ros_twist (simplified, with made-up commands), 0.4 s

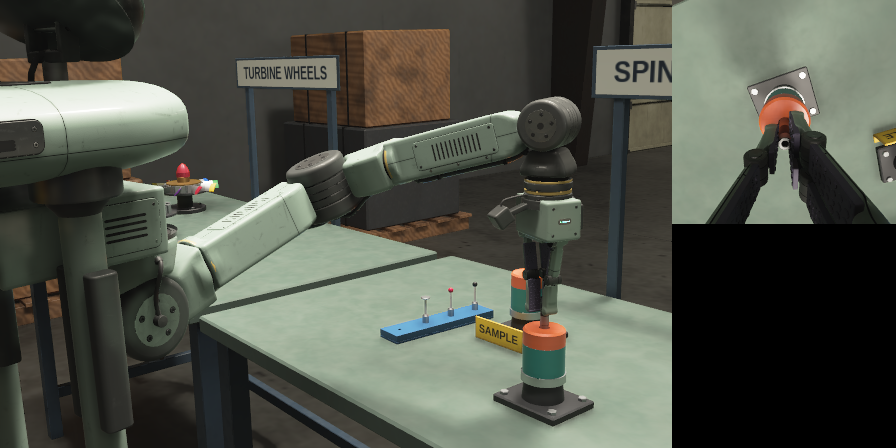R 667 -346 157, 0 0 -100, 48 88 0, 9. Base. Camera -276 -879 502, 69 69 -21, 70 -71 -3

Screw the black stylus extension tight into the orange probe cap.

twist: {linear: {x: -0.001, y: 0.000, z: 0.000}, angular: {x: 0.00, y: 0.00, z: -1.02}}
gripper: {position: 0.000}
cmd_vel: {linear: {x: 0.000, y: 0.000}, angular: {z: 0.000}}
